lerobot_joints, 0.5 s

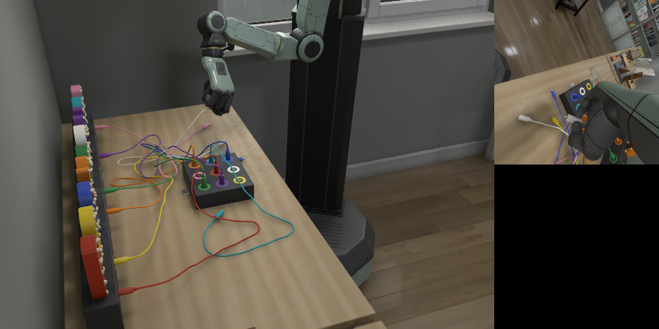R joints 52 3 112 27 -103 -101, 402 -286 161, 10 -38 -92, 62 75 -25, 0, tips 22 43 128, 24 68 130, 8 54 76, -14 51 67. Torso joints 767. Base. Camera 1710 186 840, -82 -22 -53, -26 97 -1
{"j1.pos": 51.5, "j2.pos": 2.9, "j3.pos": 112.3, "j4.pos": 26.9, "j5.pos": -102.8, "j6.pos": -101.1, "grip.pos": 0, "thumb_x.pos": 22.0, "thumb_y.pos": 42.6, "thumb_z.pos": 128.0, "index_x.pos": 24.5, "index_y.pos": 67.9, "index_z.pos": 130.2, "middle_x.pos": 7.9, "middle_y.pos": 54.1, "middle_z.pos": 75.8, "ring_x.pos": -13.8, "ring_y.pos": 51.1, "ring_z.pos": 67.2, "t1.pos": 766.9, "forward.pos": 0.0, "left.pos": 0.0, "turn_left.pos": 0.0}

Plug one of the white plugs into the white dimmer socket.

{"j1.pos": 35.2, "j2.pos": -8.8, "j3.pos": 121.8, "j4.pos": 13.0, "j5.pos": -75.5, "j6.pos": -85.7, "grip.pos": 0, "thumb_x.pos": 25.0, "thumb_y.pos": 60.2, "thumb_z.pos": 118.6, "index_x.pos": 28.0, "index_y.pos": 51.4, "index_z.pos": 120.5, "middle_x.pos": 7.9, "middle_y.pos": 53.7, "middle_z.pos": 76.0, "ring_x.pos": -13.7, "ring_y.pos": 51.1, "ring_z.pos": 67.1, "t1.pos": 767.0, "forward.pos": 0.0, "left.pos": 0.0, "turn_left.pos": 0.0}
